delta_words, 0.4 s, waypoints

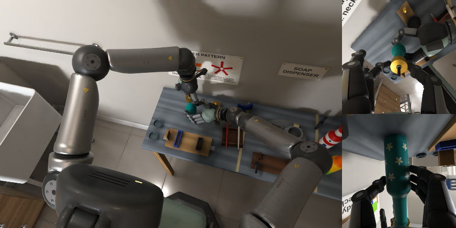R -39 958 525, -81 42 42, -46 -1 -89, 47, tips 0 -34 144, 23 29 146, 0 30 146, -23 28 146. L -40 844 529, 0 100 -1, 49 -1 -87, 32, tips 0 25 145, 23 -79 145, 0 -24 146, -23 -78 145. Base. Camera 1050, -13 88 47, 99 15 0

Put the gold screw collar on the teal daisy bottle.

R right 0 tipaway 0 close 15t500531490i500481494m500481495r500483495 L left 2 down 2 ccw 3 open 3t500502500i500500500m500499500r500500500 B500501500
